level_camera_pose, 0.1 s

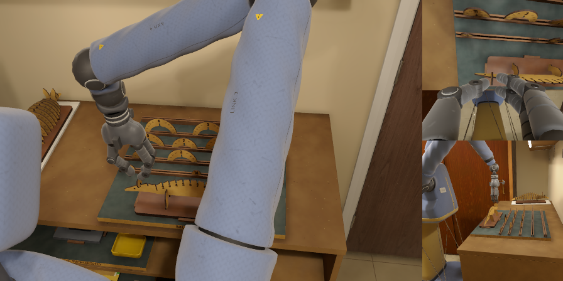R -235 763 779, 9 100 0, 98 -9 -16, 12, tips 0 -18 176, 15 16 178, -15 16 178. Base. Camera 905, -2 65 76, 100 4 0
R441691445509600500598491484012t500500500i500500500m500500500 B500500500

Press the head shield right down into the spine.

R444690444508600500598493483047t500480500i500521500m500521500
